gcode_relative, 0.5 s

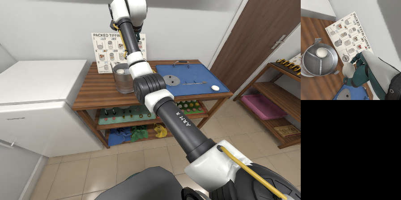R 728 -231 268, 3 -26 -96, 99 13 -1, 34, tips 15 12 125, 15 79 125, 6 44 67, -10 41 59, -21 41 53. Base. Head -25 40. Camera 137 -39 507, 60 -32 -73, -42 -91 6

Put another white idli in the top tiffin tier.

G91 G1 X18.9 Y33.6 Z-67.9 A0.0 B-0.2 C8.9 S19.9
